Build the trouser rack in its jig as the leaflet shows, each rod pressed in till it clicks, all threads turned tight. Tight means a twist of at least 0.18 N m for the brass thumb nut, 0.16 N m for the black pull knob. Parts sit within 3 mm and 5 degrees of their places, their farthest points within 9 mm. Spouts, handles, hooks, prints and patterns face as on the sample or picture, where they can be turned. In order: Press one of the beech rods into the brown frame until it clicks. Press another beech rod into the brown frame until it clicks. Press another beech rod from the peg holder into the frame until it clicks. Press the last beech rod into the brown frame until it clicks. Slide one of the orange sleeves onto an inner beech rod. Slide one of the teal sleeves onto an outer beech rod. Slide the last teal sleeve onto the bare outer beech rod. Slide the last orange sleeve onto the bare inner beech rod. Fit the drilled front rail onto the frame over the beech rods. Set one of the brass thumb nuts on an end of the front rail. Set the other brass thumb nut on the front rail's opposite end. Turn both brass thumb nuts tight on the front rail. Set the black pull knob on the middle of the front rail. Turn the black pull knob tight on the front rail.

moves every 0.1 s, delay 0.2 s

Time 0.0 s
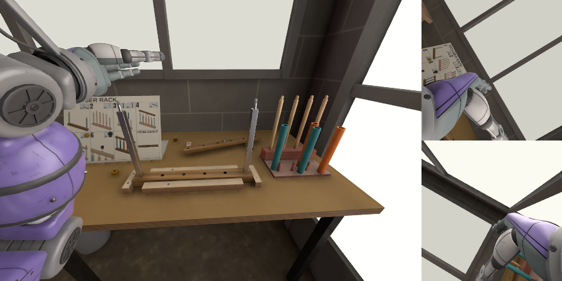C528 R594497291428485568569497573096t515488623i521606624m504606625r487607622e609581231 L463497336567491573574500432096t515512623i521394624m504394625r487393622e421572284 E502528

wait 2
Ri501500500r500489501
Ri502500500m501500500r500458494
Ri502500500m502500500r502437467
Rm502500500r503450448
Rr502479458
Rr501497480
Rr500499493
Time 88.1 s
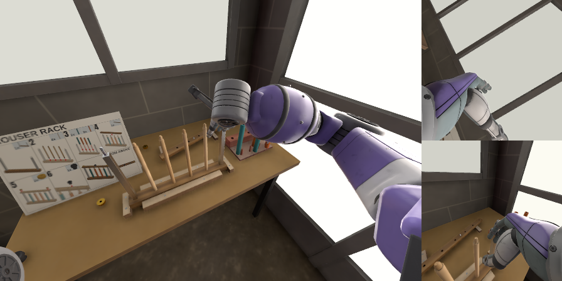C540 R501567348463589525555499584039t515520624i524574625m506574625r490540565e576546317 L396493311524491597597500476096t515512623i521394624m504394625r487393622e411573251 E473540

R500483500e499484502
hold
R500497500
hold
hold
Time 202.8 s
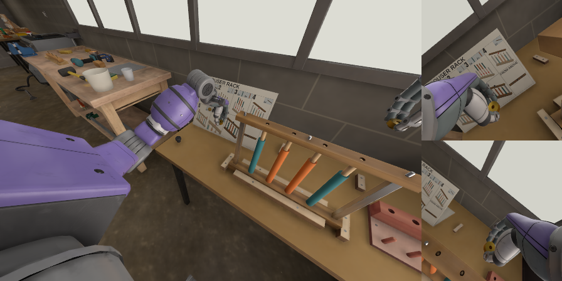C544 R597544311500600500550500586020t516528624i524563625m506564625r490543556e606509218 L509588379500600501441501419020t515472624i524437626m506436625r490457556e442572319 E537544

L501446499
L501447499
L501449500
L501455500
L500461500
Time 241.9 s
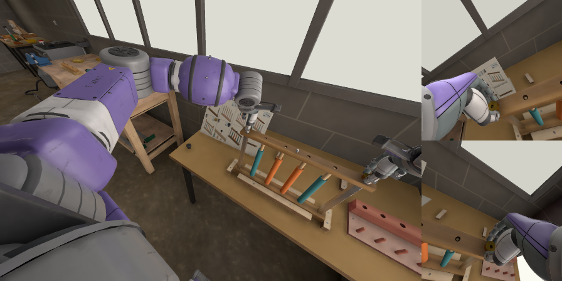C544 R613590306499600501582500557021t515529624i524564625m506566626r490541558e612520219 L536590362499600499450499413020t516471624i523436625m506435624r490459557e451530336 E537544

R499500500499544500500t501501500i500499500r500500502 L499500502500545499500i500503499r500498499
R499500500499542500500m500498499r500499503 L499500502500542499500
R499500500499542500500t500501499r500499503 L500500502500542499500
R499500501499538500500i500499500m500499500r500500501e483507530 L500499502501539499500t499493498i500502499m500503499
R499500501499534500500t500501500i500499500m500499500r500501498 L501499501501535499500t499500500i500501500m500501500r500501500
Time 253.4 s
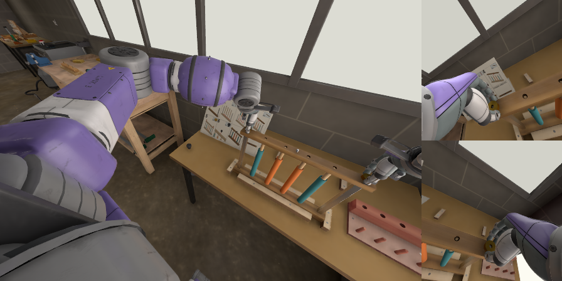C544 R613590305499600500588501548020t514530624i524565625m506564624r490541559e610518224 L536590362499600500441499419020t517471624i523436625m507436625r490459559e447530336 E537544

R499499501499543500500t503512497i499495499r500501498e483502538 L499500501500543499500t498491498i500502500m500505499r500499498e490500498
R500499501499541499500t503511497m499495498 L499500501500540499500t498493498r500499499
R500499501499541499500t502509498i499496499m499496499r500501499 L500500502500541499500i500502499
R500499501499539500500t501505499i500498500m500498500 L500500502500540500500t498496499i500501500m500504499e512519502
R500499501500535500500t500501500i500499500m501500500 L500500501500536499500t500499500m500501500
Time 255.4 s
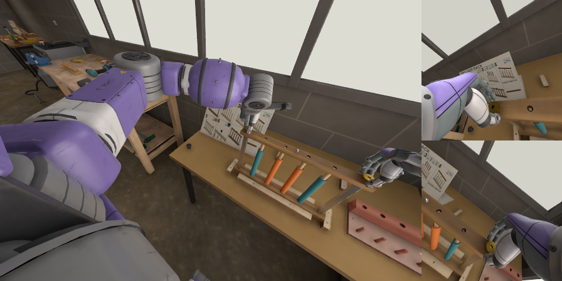C544 R612590305500600499540501592031t515524624i524570626m507570625r490540565e613518213 L536590362501600500502500400031t515476624i524430625m506430626r490460565e460532337 E537544

R502500501501466500500t500503500i500496500m500496500 L500500500500466501500t500497500i500502500m501504499
R501500500501468500500t500502500i500498500m500498500 L500500500500468500500t500495500i500504500e530499496
R500500500501475500500t501508498i499495499m499496498r500500498 L500501499500475500500t501500500m500504500e524492496
R500500500500495500500t500499500i500499500m500499500r500499500 L500500500500496500500t501499500i500499500m499500500
R500499500500517500500t500506499i500496499m500497499r500500499 L499499501500517500500t501494499i499500500m500502500r500500499
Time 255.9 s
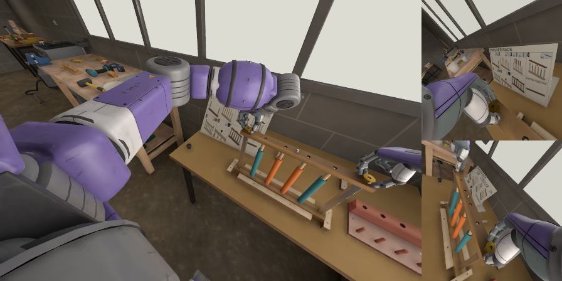C544 R613590305500600500483500599025t515527624i524567625m506567625r490540566e614524211 L536590362500600500558500418026t514474624i524433625m507434625r490460566e476532335 E537544

R499500500499530500500t500512497i499494498m500494498r500500497e499488498 L499500501500530500500t501486497i499505499m500506498r500500497
R498500500500534500500t501518495i499492498m499492497 L499500500500535500500t501481495i499509498m500508497
R499500500500536500500r500500497 L499500500500537501500r500500497
R499499501500541500500i499493498m500491497r500500497 L499500501500541500500t500482494m500508497r500500497
R500499501500545500500i499492498 L499500501500545500500t500483495
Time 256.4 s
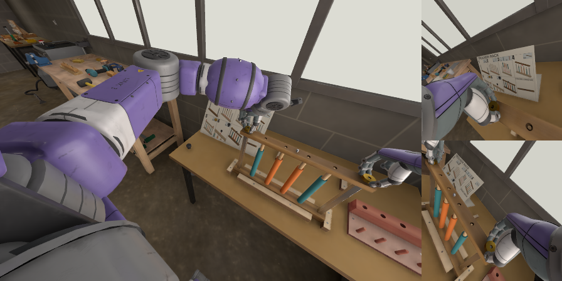C544 R612590305500600499530501596020t515530623i524565625m506565625r490540562e613519211 L536590362500600500513500401021t517472624i524436625m506436625r490460563e464531336 E537544

R500499501500550500500r500501497e493496530 L499500501500549500500t499484496m500507498r500500497
R500499501500555499500r500501497 L499500501499555500500t499485496i499504499
R499499502500554499500e486497545 L499500501499554499500t499487496m500506498r500499497e466498495
R499500501500550499500t502513496i499494498m499492497r500501498 L499500501500550499500t499489497i500502499m500505498
R500499501500545500500t502511497i499495499m499493498 L499500501500546499500t498493498i500501500m500503499
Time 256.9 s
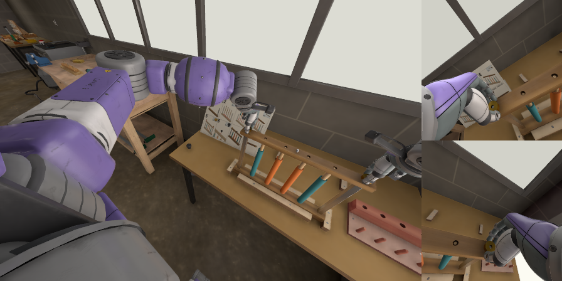C544 R613590305500600500589500546020t515529624i524564625m507565625r490541558e611518222 L536590362499600499439499421021t517472624i523436625m506436625r490460559e448531336 E537544

R500499501499543500500t503510498r500501499e483504536 L499500502500543499500r500499499
R500499501499542501500m500494498r500501499 L499500502500542499500t498492498i499503500m499505498
R499500501499541500500t501508498i499497499m500496498 L500500502500541499500t499493499m500504499
R499500500500536500500t500503499i500499499m500499499 L500500501500537499500t500498500i500501500m500502500
R499500500500530500500t500499500i500501500m499500500r500499501e486507520 L500500501500531499500t500501500i500499500m500499500r500501501
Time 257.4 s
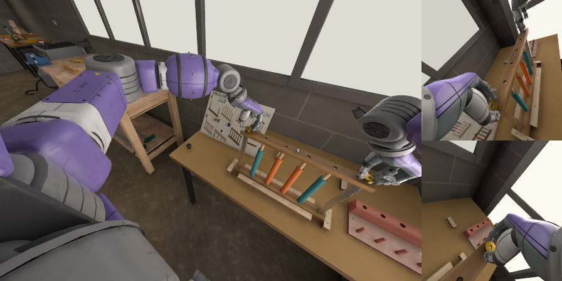C544 R613590306500600500595500468021t516529624i524564625m506565625r490543556e603520241 L535590362499600500401499488022t517471624i523434625m506435625r490458556e442532335 E537544

R499499500500518500500i500501500m500501500 L500500500500519499500t499501500i500498500m500498500
Rt501498500i500502500m500501500 Lt499502500i500498500m500497500
Rt500497500i500502500m500501499 Lt499502500i500497500m500497500
Ri500503500m500501499 Li500499500
Lt499502500i500499500m500498500r500501504
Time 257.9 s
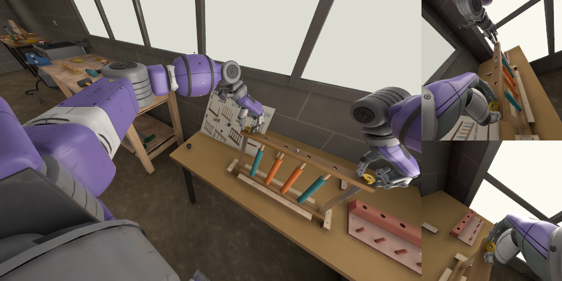C544 R613590306500600500578500437026t515526624i524567625m506568625r490542557e598523250 L536590362501600500403501524027t517474625i524432625m506432625r490459557e449537336 E537544

R500500500500498500500i500502500m500501500 L500500500500498501500t499502500i500499500m500498500r500501506
R500500500500489500500t500499500m500501500r500499502 L500500500500488501500r500501506
R500500500500477500500r500499505 L500499501500477500500t499501500r500500504
R500500499500467500500t500498500i500501500m500501500r500499505 L500499500500467500500r500500503
R500500499500462500500r500499506e516489474 L500500499500462500500
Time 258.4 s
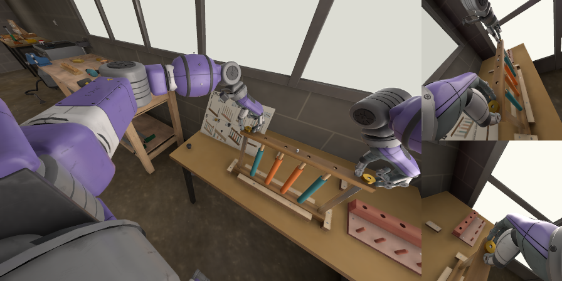C544 R613590306500600500584500446030t515525624i524570625m506569625r490541558e598523248 L536590362499600500401499513031t516476625i524430625m506430625r490460564e448536335 E537544

R500500499500460500500 L501500499500460500500
R500500500500458501500r500500503 L500500499500458500500
R501499500500456501500e516494463 L501498500500455499500
R501500499500453500500r500500501 L501499500500451499500
R500500499500447500500e514500456 L501500501500447500500
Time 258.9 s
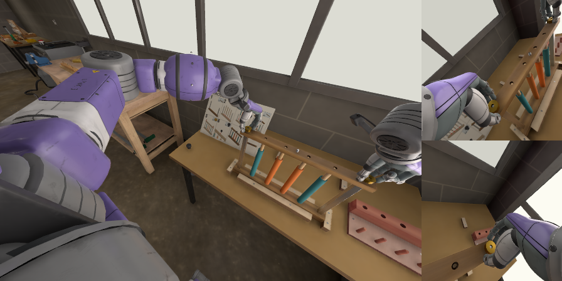C544 R612590305500600500599500514032t515523624i524570625m506570625r490540565e606518234 L535590361499600500415499447032t515477625i524430625m506430625r490460566e442531334 E537544

R500500499501444501500 L501500501501444500500
R501500499501446501500e508502462 L501499501501444500500
R501502499500452501500e504498476 L501501501500450500500
R501499501501461501500 L500500501500460501500
R501499501501473501500 L499501500500473501500
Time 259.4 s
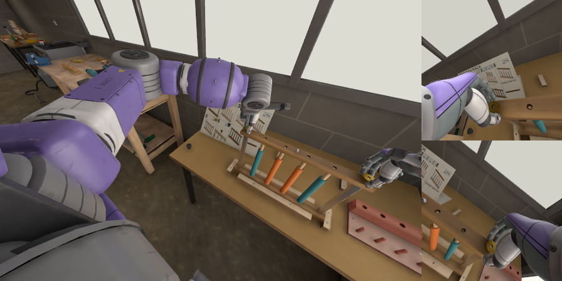C544 R612590305500600499541501591032t515523624i524570625m506570625r490540566e613518212 L536590362501600500501500400032t515477625i524430625m506430625r490460566e460531337 E537544

R501499501501487500500 L500500500500487501500
hold
hold
R500500500t500504500i500496500m500496500 L499500500500500500500t500494500i500505500m500505500
hold
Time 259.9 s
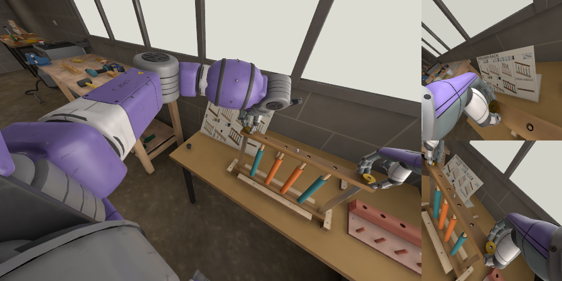C544 R612590305500600500517500599032t515523624i524570625m506570625r490540566e613519210 L536590362500600500525500403032t515477625i524430625m506430625r490460566e467532336 E537544

Ri500496500 Lt500494500i500505500m500505500
Rt500503500i500495500m500496500 L500500500t500500499i500505500m500505500
Rt500503500 Li500505500m500505500
Rt500499500i499500500m500501500 Lt500493498i500502499m500502499
Rt501510498i499496499m500497499r500500499 Lt501480495i499506498m500506497r500499498
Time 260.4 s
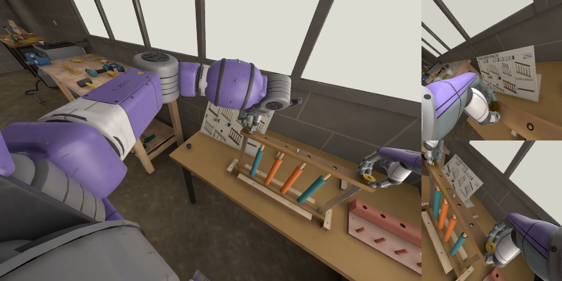C544 R613590305500600500517500598023t515527624i524565626m506565625r490540566e613519210 L536590362500600500525500403023t515474624i524437626m506436626r490460566e467532336 E537544

Rt502522493i498491497m500491496r500500497 Lt503469490i498511496m499510495r500500497
Rt503530489i498485495m500486494 Lt503467488i498514495m499513494r500500497
Rr500500497 Lm499515494r500500497
R500500501500502500500t504528489i498484494m499486494r500500497 L499500501500502500500i498515495r500500497
R500500501500507500500i498484495 L499500501500506500500m500515493r500500497
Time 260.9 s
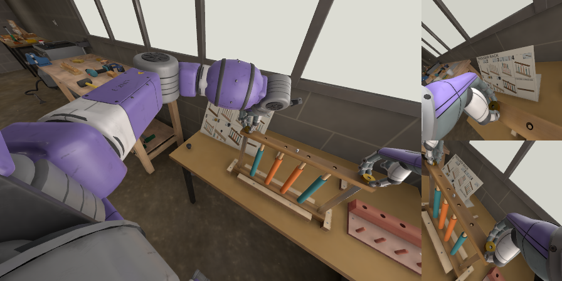C544 R613590305500600500517500598020t514530624i524564625m507565624r490540563e613519210 L536590362500600500525500403019t516470624i524437625m506436625r490460562e467532336 E537544

R499500500499513500500r500500497 L499500501500513500500i497514495r500500497
R499500500499520500500e498493507 L500500501500520500500
R500500500500525500500r500501497 L500500501500525500500r500499498
R500500500500528500500 L500500500500527500500
R500500500500523500500t508529489i497486495r500501498 L499500500500523500500
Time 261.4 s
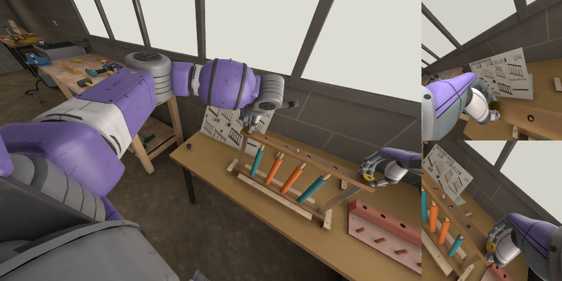C544 R612590305500600500542500591019t512530624i525563625m506564624r490540558e613517212 L536590362500600500500500400019t516471625i523438625m507437625r490459558e460532336 E537544

R501500500500512499500 L500500501500512500500r500499499
hold
Rt508529489r500502499
Lt501468487r499499499
R500500501500510501500 L500500500500510500500
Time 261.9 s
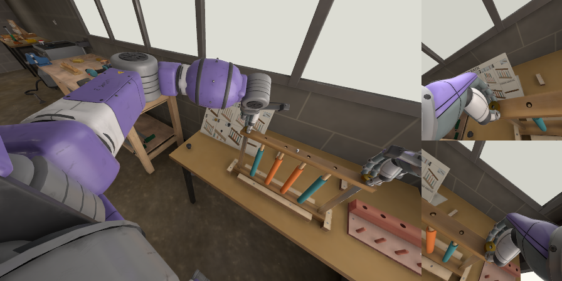C544 R612590305500600500560500580019t513530624i525563625m506564624r490542556e612517215 L536590362499600500479500402019t516471625i523437625m507437625r490458557e455532336 E537544

R500500501500530501500e494495522 L499500500499531500500e475497497
R499500501500547500500 L499500500499547500500
R499500501499552499500 L499500500500552499500
R500500501499544499500e486500539 L499500500500544499500e480496497
R500499500500526500500 L500500501500525499500
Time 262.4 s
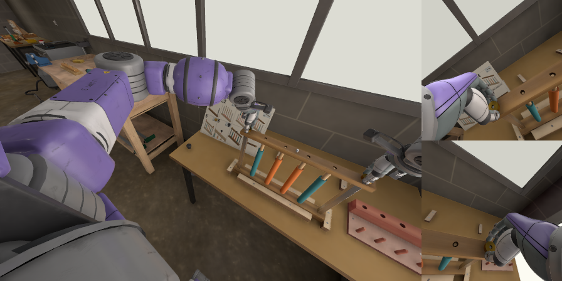C544 R613590306499600500593501536019t513530624i525563625m506565625r490543556e609516227 L536590362499600500430499429019t515470624i524437625m507436625r489457556e445532335 E537544

L500500501
Rt510528489m499484494
hold
R500500498499502500500 L499500501500506500500
R500500498499508500500 L499500500500521500500
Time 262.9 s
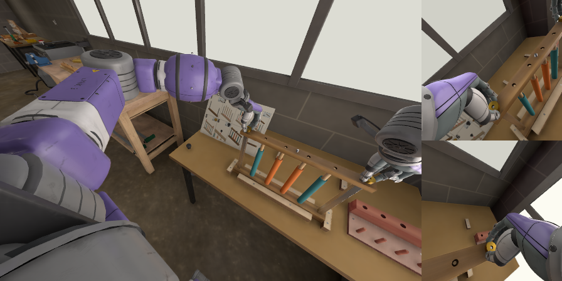C544 R612590306500600500599500514018t512531624i525561625m506566625r490543556e606516233 L536590362500600500416500446019t516471625i524437625m507436625r489457556e442530334 E537544

R501500498500513500500 L499500501500534500500
R501500498500515500500 L500500501500540500500
R501500497500516500500t511528489m500483493 L500500501500542500500
R501500497499515500500 L500500501500540500500
R500500497499510500500 L500500500500526499500
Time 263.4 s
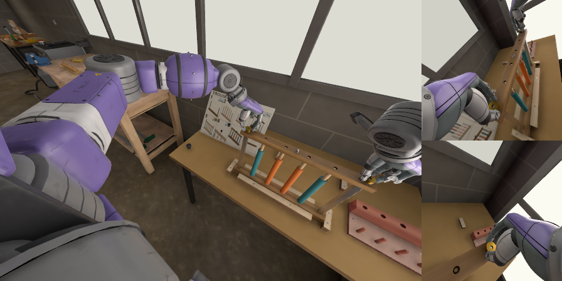C544 R612590306500600500600500497018t512531624i525561625m506566625r490543556e605517236 L536590361500600500400500491019t517470624i524437625m507436625r489457556e442532335 E537544

R500500497
Lt499470488
R500500497500501501500t512528488m497482492
hold
hold
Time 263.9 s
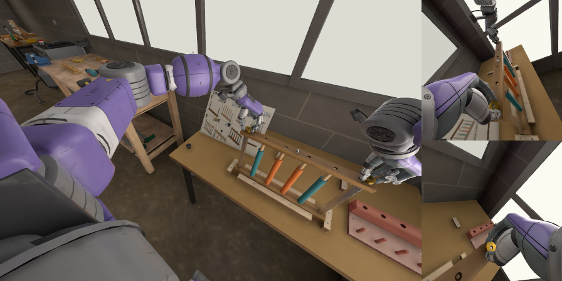C544 R612590306500600500599500486018t513531624i525561625m508566625r490543556e603518239 L536590361501600500402501521019t518470625i524436625m507437625r489457556e447536335 E537544

L500500500500498501500t498477492i499512497m499511496
L500499500500495501500t499492498i500504499m500504499
L500500500500488500500t500501500i500499500m500499500
L500500500500480500500t500501500
Rt512528488 L500500500500470500500t500501500i499498500m500498500
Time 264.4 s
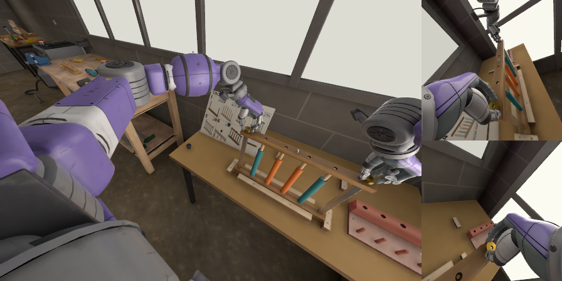C544 R612590306500600500599500486017t514531624i525561625m506566625r490543556e603518239 L536590362500600500401500513021t518472625i525436626m507436625r489457556e446535335 E537544

L500500499500462500500t500502500i499498500m500498500
L500500498499458500500t500505500i499495500m500495500r500501502e492495498
L501500498499456500500t499505500r500501505
L501500500500455500500t498503500i500497500r501501505
L501500500501450500500t498500500m499499500r501501506
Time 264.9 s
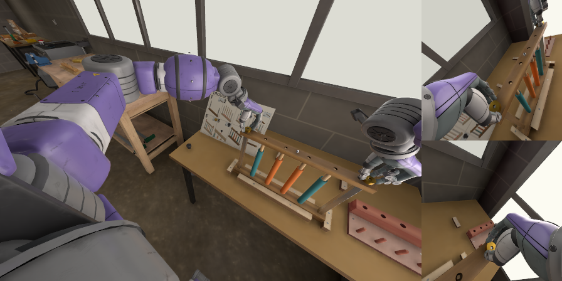C544 R612590305500600500599500485017t515531624i524560625m506566625r490543556e604518239 L536590362499600499410499457030t517476625i523431626m507431625r489458557e442533334 E537544

L501500500501446500500r500501505
L501499500501442500500r500501504e541501505
L501499500501443500500
L501499500501452500500
L501500499500463501500t500498499e535501498
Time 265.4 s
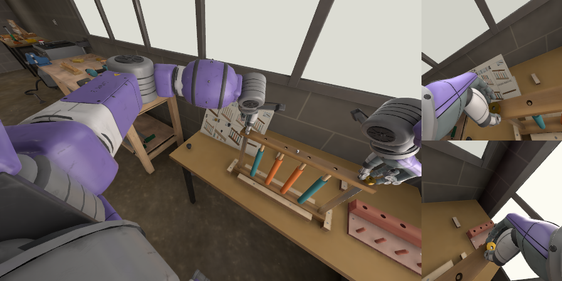C544 R612590305500600500599500485017t516531624i524560625m506566625r490543556e603518239 L536590362500600500480500402034t515478625i523429626m506430625r490460565e453533336 E537544

L500500499500479501500t500499499
L500499499500491501500
hold
Li500503500m500502500
Lt501500500i500506500m500505500
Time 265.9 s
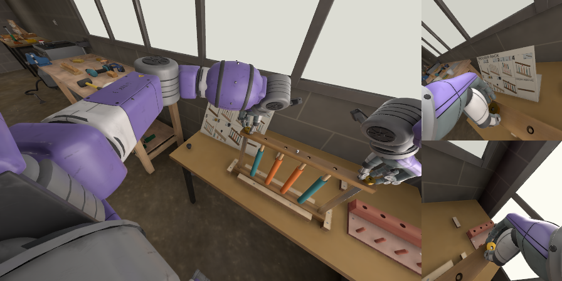C544 R612590306500600500599500485017t516531624i524560625m506566625r490543556e603518239 L536590362500600500526500403033t515478624i523429626m506430625r490460566e467534336 E537544

Li500506500m500505500
Lt500501500i500506500m500505500
Li500506500m500505500
Rt509528488i497489496 Li500506500m500505500
Li500507499m500505500
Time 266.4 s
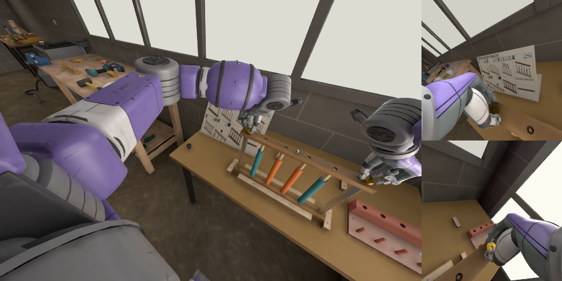C544 R612590306500600500599500485017t516531624i524560625m506566625r490543556e603518239 L536590362500600500526500403026t515478624i524438626m506436625r490460566e467534336 E537544

Li500507499m500500499
Lt500496500i500503499m500502499
Lt501484497i498507497m500508497r500500499
Lt502476494i497510495m500512495r500500497
Lt502478494i498511496
Lt502478494i498512496m499512495r500500497
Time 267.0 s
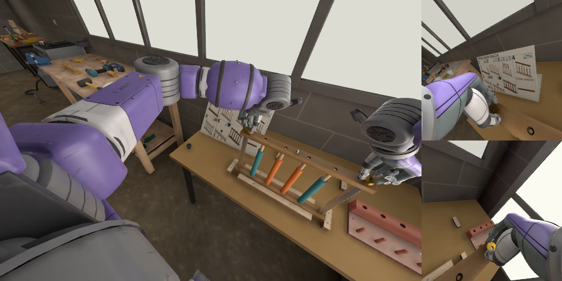C544 R612590305500600500599500485017t515531624i524560625m506566625r490543556e603518239 L536590362500600500526500403021t515477624i524443625m506439625r490460565e467534336 E537544

L500500500500504500500t503475493i498513495m499514494r500500497
L500500500500509500500
L500500499500516500500t503474492r500500497
L500500499500522500500t502473491
L500500499500526500500r500499497
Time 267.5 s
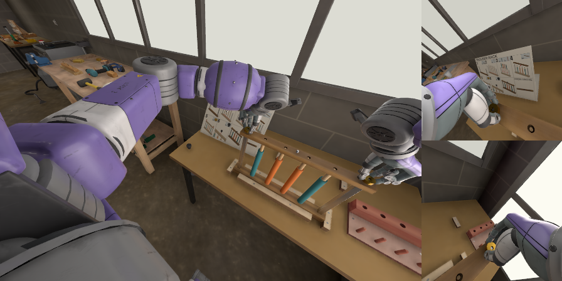C544 R612590306500600500599500485017t515531624i524560625m506566625r490543556e603518239 L536590362500600500520500402019t515476624i524445625m507440625r490460561e466534336 E537544

L500500499500526499500t499477493i497511496m499512495
L500500500500518499500t497474492i497513495m499512494r500499498e483497500
L500500500500508500500t496471490i496515494m498513494r500499499
Lt496470489r500499499
Lt495470489r500499499
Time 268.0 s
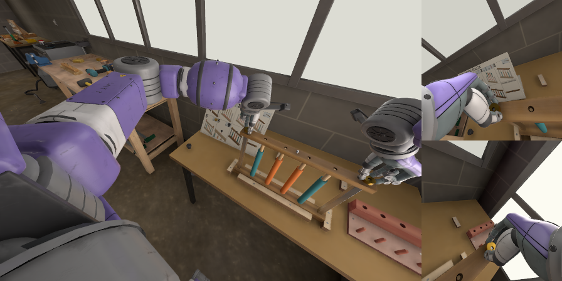C544 R612590305500600500599500485017t515531624i524560625m506566625r490543556e604518239 L536590362500600500479500402018t520475624i524444625m507442625r490458557e455533336 E537544

Rt508528488i498491496 L500500500500501500500i497516493
L499500500500518500500
L499500500499539500500
L498500499499550500500t494471490
L498500500500551500500t492471490m501512494e472498495
